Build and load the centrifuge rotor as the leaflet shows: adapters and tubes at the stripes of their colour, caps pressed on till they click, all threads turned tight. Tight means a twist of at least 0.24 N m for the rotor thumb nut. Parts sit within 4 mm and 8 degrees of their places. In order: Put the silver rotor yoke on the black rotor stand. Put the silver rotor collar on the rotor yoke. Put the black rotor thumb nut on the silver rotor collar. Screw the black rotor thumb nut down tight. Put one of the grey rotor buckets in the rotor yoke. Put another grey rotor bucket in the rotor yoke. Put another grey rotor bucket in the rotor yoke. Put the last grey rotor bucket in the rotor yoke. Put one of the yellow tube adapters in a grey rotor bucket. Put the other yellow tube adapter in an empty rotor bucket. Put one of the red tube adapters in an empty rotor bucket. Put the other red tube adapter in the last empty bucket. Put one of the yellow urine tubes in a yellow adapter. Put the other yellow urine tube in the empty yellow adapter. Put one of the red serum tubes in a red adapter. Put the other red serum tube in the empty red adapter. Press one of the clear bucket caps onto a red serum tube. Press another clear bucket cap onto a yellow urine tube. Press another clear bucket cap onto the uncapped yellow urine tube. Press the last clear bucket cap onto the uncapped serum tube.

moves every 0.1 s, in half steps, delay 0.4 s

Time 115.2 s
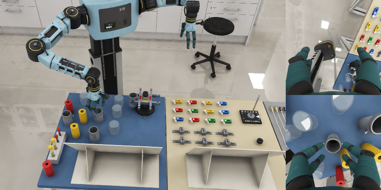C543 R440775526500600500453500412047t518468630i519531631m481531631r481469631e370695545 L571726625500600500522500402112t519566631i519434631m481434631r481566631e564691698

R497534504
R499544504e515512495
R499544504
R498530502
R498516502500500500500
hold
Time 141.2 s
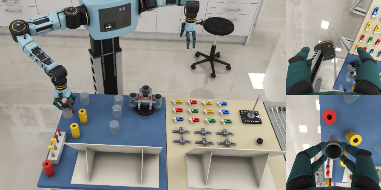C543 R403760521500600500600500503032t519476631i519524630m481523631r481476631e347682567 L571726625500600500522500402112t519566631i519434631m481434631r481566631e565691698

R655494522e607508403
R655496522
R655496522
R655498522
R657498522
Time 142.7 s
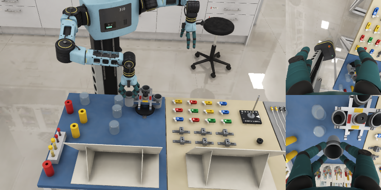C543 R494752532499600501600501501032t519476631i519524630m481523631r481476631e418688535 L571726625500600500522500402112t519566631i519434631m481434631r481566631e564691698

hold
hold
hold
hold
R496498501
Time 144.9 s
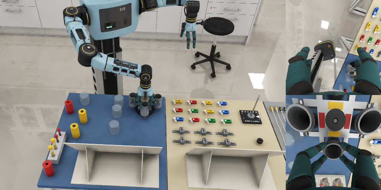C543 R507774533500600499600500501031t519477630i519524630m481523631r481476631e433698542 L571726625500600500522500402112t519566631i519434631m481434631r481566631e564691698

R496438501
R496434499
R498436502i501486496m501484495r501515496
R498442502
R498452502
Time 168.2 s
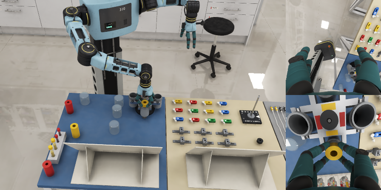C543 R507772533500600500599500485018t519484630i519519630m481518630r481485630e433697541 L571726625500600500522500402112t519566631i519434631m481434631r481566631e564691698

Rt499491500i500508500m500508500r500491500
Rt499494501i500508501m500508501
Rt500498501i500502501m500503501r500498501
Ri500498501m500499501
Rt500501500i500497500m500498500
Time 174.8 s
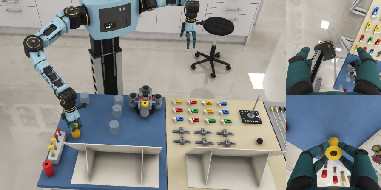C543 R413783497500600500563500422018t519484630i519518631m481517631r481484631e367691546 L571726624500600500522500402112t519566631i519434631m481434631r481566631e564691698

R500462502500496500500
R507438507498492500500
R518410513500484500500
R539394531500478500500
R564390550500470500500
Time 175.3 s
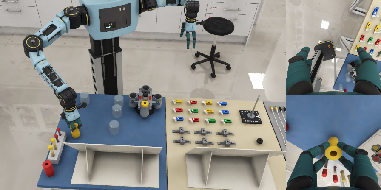C543 R413781497500600500563500422017t519484630i519517631m481517631r481484631e366691547 L571726624500600500522500402112t519566631i519434631m481434631r481566631e564691698

R589406571500466500500
R609432585502460500500
R621454595502458500500e542496469
R627468598502456500500e556496461
R628474600502454500500e571496456
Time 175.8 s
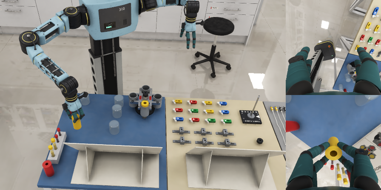C543 R422761503500600499574499433017t519484630i519517631m481517631r481484631e363686549 L571726625500600500522500402112t519566631i519434631m481434631r481566631e564691698

R628476600502452500500
R628478602502452498500
R628478602500452498500
R628478602500452498500
R628478600500452498500e625500470
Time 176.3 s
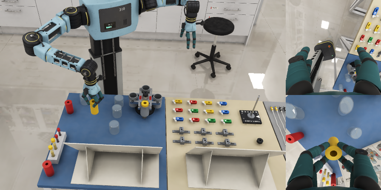C543 R444754520500600500589500455017t519484630i519517631m481517631r481484631e374685541 L571726624500600500522500402112t519566631i519434631m481434631r481566631e565691698

R628478600500452498500e634498479
R626478600500454498500e638496488
R626478602502456498500e644500502
R626480600502458498500e648500514
R625484598500462498500e642498525
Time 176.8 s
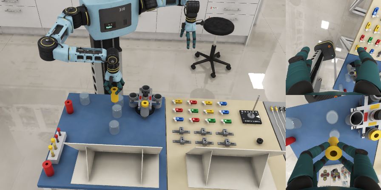C543 R470750540500600499599500487017t519484630i519517631m481517631r481484631e397686534 L571726625500600500522500402112t519566631i519434631m481434631r481566631e564691698

R617496594500466498500
R598512579500474498500
R571532557500480498500
R540536536500486498500
R517528517
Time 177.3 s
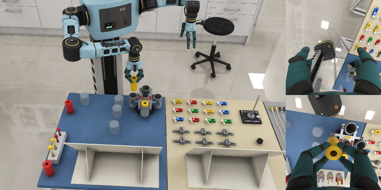C543 R496747559499600500599501517017t519484630i519517631m481517631r481484631e426685537 L571726625500600500522500402112t519566631i519434631m481434631r481566631e564691698

hold
hold
hold
hold
hold
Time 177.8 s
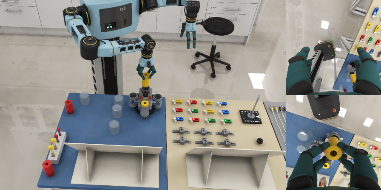C543 R508752569499600500596501529017t519484630i519517631m481517631r481484631e437689542 L571726625500600500522500402112t519566631i519434631m481434631r481566631e564691698

hold
R496498499
R494498499
hold
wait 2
R500514502500500498500
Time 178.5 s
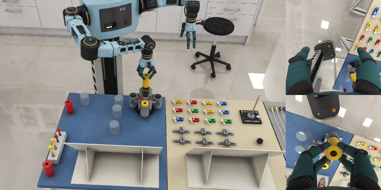C543 R508752569500600500596500529017t519484630i519517631m481517631r481484631e437689542 L571726625500600500522500402112t519566631i519434631m481434631r481566631e564691698

R500530502
R500546502
R498552502500500498500t499505499i501488495r501512496
R498554502
R496556501
R498554500e505518507
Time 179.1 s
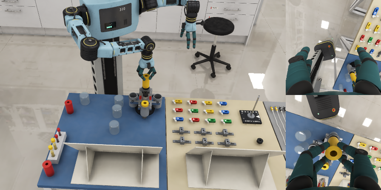C543 R508756569500600501596500529017t519484630i519517631m481517631r481484631e437691542 L571726625500600500522500402112t519566631i519434631m481434631r481566631e564691698

R498552502
R498544500
R498536502
R496522501
hold
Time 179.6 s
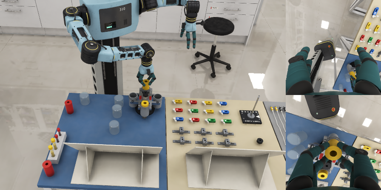C543 R508766569501600501596499529017t519484631i519517630m481517631r481483631e438695543 L571726625500600500522500402112t519566631i519434631m481434631r481566631e564691698

hold
Rt500504499i501491497m501491497r501509497
Rt500501500i500497499m500497499r500503499
Rt500499500i500501500m500501500r500499500
Rt500496500i500503500m500503500r500496500
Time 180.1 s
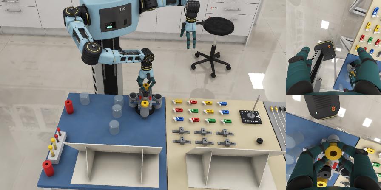C543 R508772569501600501596499529017t519484631i519517630m481517631r481484631e438697544 L571726625500600500522500402112t519566631i519434631m481434631r481566631e564691698

Rt500494500i500504500m500505500r500494500
Rt500492500i500506500m500506500r500492500
Rt500491501i500506500m500506500r500491500
R498500502t500496500i500503500m500503500r500495500
Rt500499500m500501500r500499500
Rt500501500
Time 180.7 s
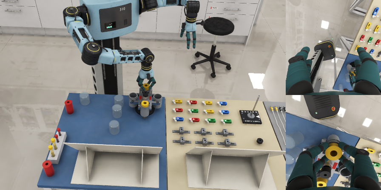C543 R508772569501600501596499529025t519480630i519521631m481521631r481480631e438698544 L571726625500600500522500402112t519566631i519434631m481434631r481566631e564691698

hold
hold
hold
hold
R496476499t500497500i500503500m500503500r500497500
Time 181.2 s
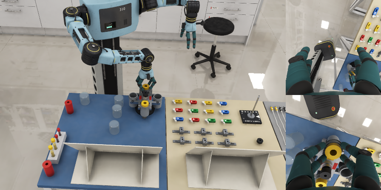C543 R508772569501600501596499529034t519475631i519525631m481525631r481475631e438698544 L571726625500600500522500402112t519566631i519434631m481434631r481566631e564691698

R488454498500502500500
R455444490500508500500
R416454481500514500500
R377470470500522500500
R354482464500526502500e365480458
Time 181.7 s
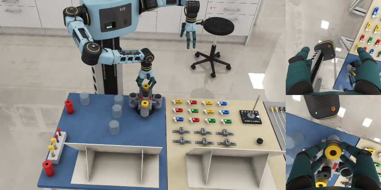C543 R508771569501600501596499529036t519474631i519526631m481526631r481474631e437696543 L571726625500600500522500402112t519566631i519434631m481434631r481566631e564691698

R340492463500530502500e351478467
R338498463502534502500
R336500464502536502500
R336500462502538502500
R336500462501540504500
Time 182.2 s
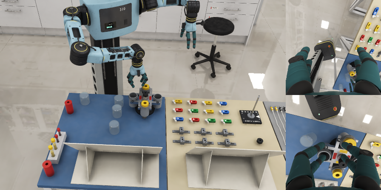C543 R490763564502600500599498517040t519472631i519528631m481528631r481472631e416692535 L571726625500600500522500402112t519566631i519434631m481434631r481566631e564691698

R336502462501540504500
R336502462501542504500
R336502464500540502500
R336502464500540502500
R336502464500538502500
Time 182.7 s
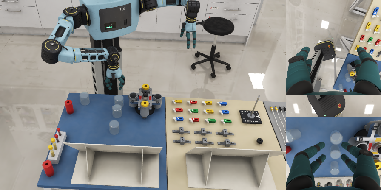C543 R454763555502600500599498489040t519472631i519528631m481528631r481472631e381689539 L571726625500600500522500402112t519566631i519434631m481434631r481566631e564691698

R336504462501538504500
R338508463501536504500
R348520465499532504500
R363536469500526502500e454482599 Le500498500
R396550477500520502500e477492559
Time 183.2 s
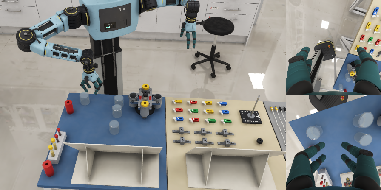C543 R426763548502600500594498465040t519472631i519528631m481528631r481472631e350684562 L571726625500600500522500402112t519566631i519434631m481434631r481566631e565691698

R433556486500514502500e492500523
R465544494500510502500
hold
hold
hold
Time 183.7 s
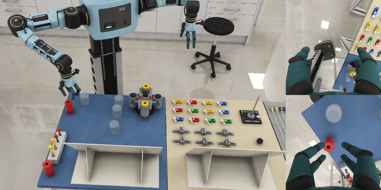C543 R399769542501600500585499448040t519472631i519528631m481528631r481472631e341681579 L571726625500600500522500402112t519566631i519434631m481434631r481566631e565691698

hold
hold
hold
R502500502
hold
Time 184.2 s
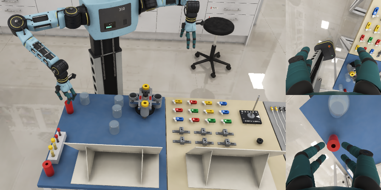C543 R396773541500600500583500445040t519472631i519528631m481528631r481472631e341681579 L571726625500600500522500402112t519566631i519434631m481434631r481566631e565691698

R502500502
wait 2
R500520502
R500538502500498500500
R500550502
R500548502
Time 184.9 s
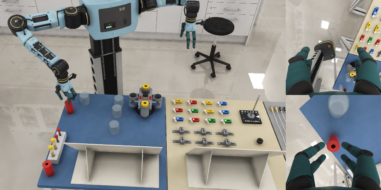C543 R396774541500600500583500445040t519472631i519528631m481528631r481472631e341681579 L571726625500600500522500402112t519566631i519434631m481434631r481566631e565691698

R500534500
hold
hold
R500500502
hold
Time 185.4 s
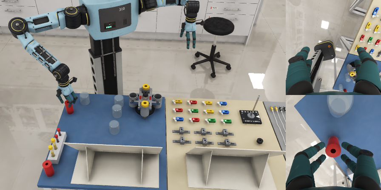C543 R396782541500600501584500446040t519472631i519528631m481528631r481472631e343682574 L571726624500600500522500402112t519566631i519434631m481434631r481566631e565691698

hold
Rt500505500i500496500m500495500r500505500
hold
Ri500496500
Rt500505500i500496500m500495500r500504500
Ri500496500m500495500r500504500
Rt500504500i500496500r500504500
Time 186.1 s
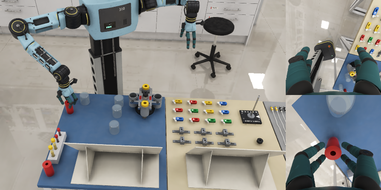C543 R396783541500600500584500446036t519474631i519526631m481526631r481474631e343683573 L571726625500600500522500402112t519566631i519434631m481434631r481566631e565691698

Rt500504500i500496500m500495500r500504500
Rt500505500i500496500m500495500r500504500
Rt500499500i500496500m500498500r500504500
Rt500499500i500501500m500501500r500504500
Rt500503499i500496499m500495498r500504499
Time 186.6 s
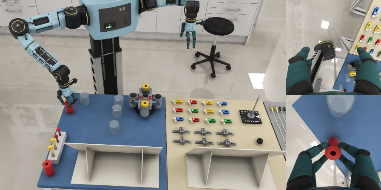C543 R396783541500600500584500446024t519481631i519521631m481519631r481480631e343683573 L571726625500600500522500402112t519566631i519434631m481434631r481566631e565691698

Rt500508497i500492497m500490496r500508497
Rt500507498i500491497r500508497
Rr500508497
R500496502i500492497r500508497
R500492502m500491497
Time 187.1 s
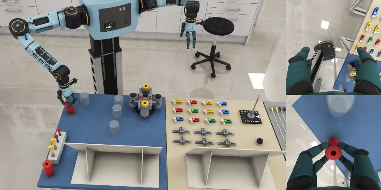C543 R396782541500600500584500446021t519482631i519519631m481518631r481483631e343683573 L571726625500600500522500402112t519566631i519434631m481434631r481566631e565691698

R500486502t500506498i500491497
R500482502m500490497r500508497
R498482502r500509497
hold
Rt499507498i500489497m500489497r500510497
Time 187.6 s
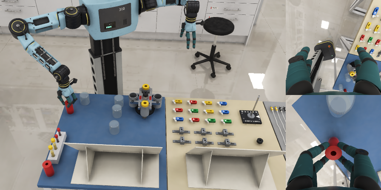C543 R396782541500600500584500446018t519483630i519517630m481517630r481484630e343682574 L571726625500600500522500402112t519566631i519434631m481434631r481566631e565691698

Rt499508498i500488496m500488496r500511496
R500498502
hold
B501500500
B508499500
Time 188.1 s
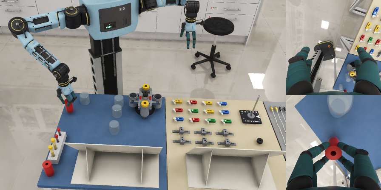C543 R396780541500600500584500446018t519484630i519517630m481516631r481484631e343682575 L571726625500600500522500402112t519566631i519434631m481434631r481566631e565691698

B520498500
B534496500
B545495500
B552494500
B554494500
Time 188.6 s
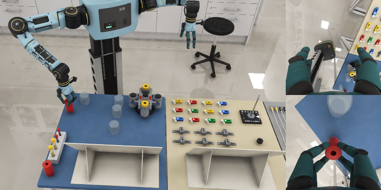C543 R397779540500600500584500446017t519484631i519517630m481516631r481484631e344682572 L571726624500600500522500402112t519566631i519434631m481434631r481566631e566691695

B551495500
B543496500
B531497500
B517498500
hold
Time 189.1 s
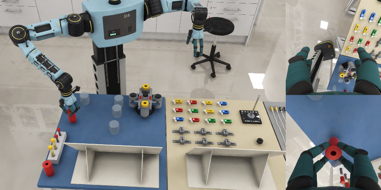C543 R407780513500600501584500446017t519484631i519517630m481516631r481484631e353682548 L582726597500600501522501402112t519566631i519434631m481434631r481566631e575691671

hold
hold
hold
hold
hold
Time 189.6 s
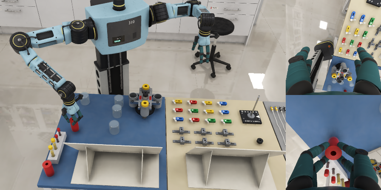C543 R410780506500600500584500446017t519484631i519517630m481516631r481484631e356682541 L585726589500600500522500402112t519566631i519434631m481434631r481566631e578691663

hold
hold
R499494504
R509478506500492500500
R527458509500484500500
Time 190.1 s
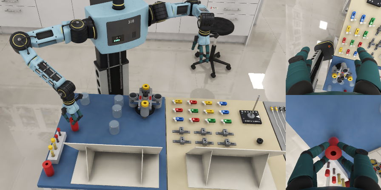C543 R411780506500600500584500446017t519484631i519517630m481516631r481484631e357682540 L585726589500600500522500402112t519566631i519434631m481434631r481566631e579691663

R558440518500470500500
R590434530500458500500
R619436540500444500500
R638442547500434500500
R647446553500424500500
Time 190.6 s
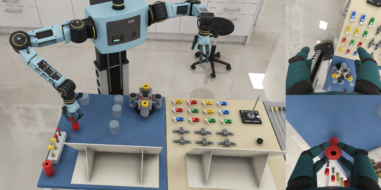C543 R413776507500600500587500450017t519484631i519517630m481516631r481484631e356681541 L585726589500600500522500402112t519566631i519434631m481434631r481566631e579691663

R650450559500418500500e606522375
R646450567500416500500e624514376
R643450574500414500500e645506382
R637450586500414498500e660502399
R633450595500414498500e676500416
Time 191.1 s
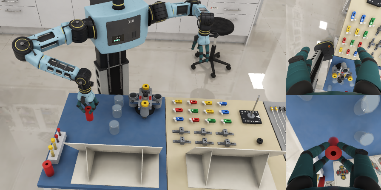C543 R441763516499600500600501495017t519484631i519517630m481516631r481484630e368685522 L585726590500600500522500402112t519566631i519434631m481434631r481566631e579691663

R626452602502418498500e682494435
R623454605502422498500
R617464606502430498500
R608476601500438498500
R585502582500452498500
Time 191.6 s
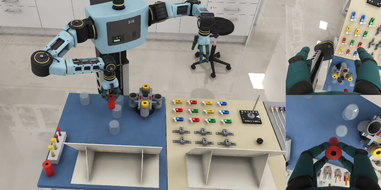C543 R466754531499600499588501547017t519484631i519517630m481516631r481484630e401686502 L585726590500600500522500402112t519566631i519434631m481434631r481566631e579691663

R558524559502466498500
R530526534
R514518515
R501508504500498498500
hold
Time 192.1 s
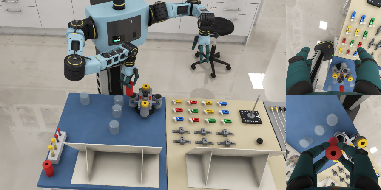C543 R489750551499600499557502582017t519484631i519517630m481516631r481484630e433687500 L586726590500600500522500402112t519566631i519434631m481434631r481566631e579691663

R498500502500500498500
hold
R496506497
R493520493
R491536492
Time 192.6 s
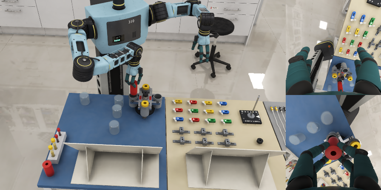C543 R491752553499600500554501584017t519484631i519517630m481516631r481484630e436688501 L585726590500600500522500402112t519566631i519434631m481434631r481566631e579691663

R493546495
R494554497
R498556500
R498556502
R496554501
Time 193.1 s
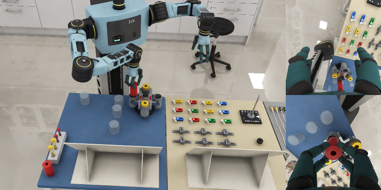C543 R490756552500600500554500584017t519484631i519517630m481516631r481484630e434690501 L585726590500600500522500402112t519566631i519434631m481434631r481566631e579691663

R496550499
R496542499
R498530502
hold
hold
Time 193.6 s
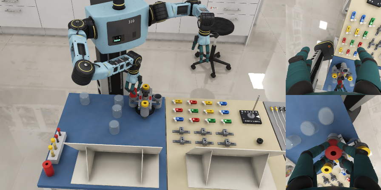C543 R490768552499600500554500584017t519484631i519517630m481516631r481484630e435696502 L585726590500600500522500402112t519566631i519434631m481434631r481566631e579691663

hold
Rt499506497i501492497m501491497r501508497
Rt500502499i500497499m500497499r500503499
Rt500499500i500501500m500501500r500499500
Rt500497500i500503500m500503500r500497500
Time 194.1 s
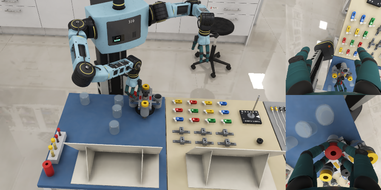C543 R490772552500600500554500584017t519484631i519517630m481516631r481484630e435698503 L585726590500600500522500402112t519566631i519434631m481434631r481566631e579691663

Rt500495500i500505500m500505500r500495500
Rt500492500i500508500m500508500r500492500
Rt499492501i500508501m500508501r500491501
Rt499495501i500503501m500504501
Rt500499500m500501500r500498500
Rt500501500r500501500
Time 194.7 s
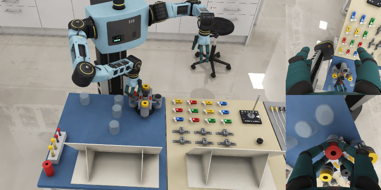C543 R490772552500600500554500584027t519479630i519522631m481521631r481481630e435698503 L585726590500600500522500402112t519566631i519434631m481434631r481566631e579691663

Ri500499500
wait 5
R496500499
hold
hold
hold
R496476501t500497500i500503500m500504500r500496500
R492452499502502500500e494470491
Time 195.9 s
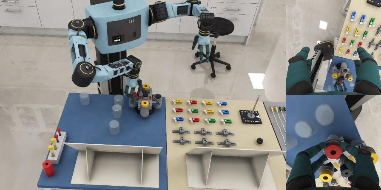C543 R490772552500600500554500584034t518475631i519525631m481524631r481476631e435698503 L585726590500600500522500402112t519566631i519434631m481434631r481566631e579691663

R471434479500510500500
R443432453500522500500
R414446426500532500500
R393464408500540500500
R380484397500546500500
R375494394500550502500
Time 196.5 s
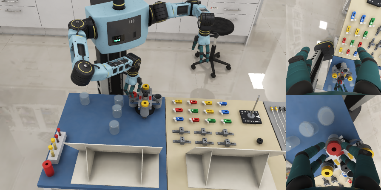C543 R488765550500600500557500582039t518472631i519528631m481528631r481472631e429692500 L585726590500600500522500402112t519566631i519434631m481434631r481566631e579691663

R375498394500554502500
R373500392500556502500
R373500392500560502500
R373500390500562502500
R376500386500564502500
